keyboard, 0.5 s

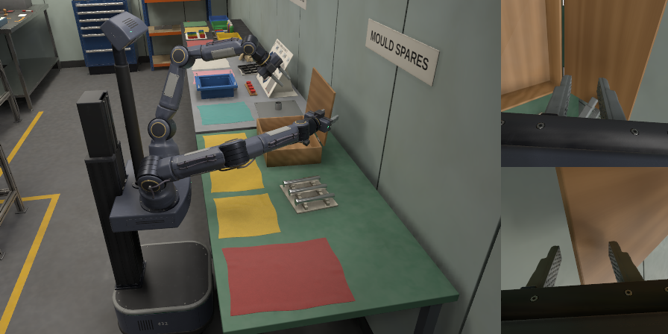R 326 715 1638, 63 4 77, -76 -13 63, 59. L 141 609 1789, 68 73 7, 73 -68 7, 32. Base. Camera 948, -1 51 86, 100 2 0

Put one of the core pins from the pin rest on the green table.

R> d2 i1 j1
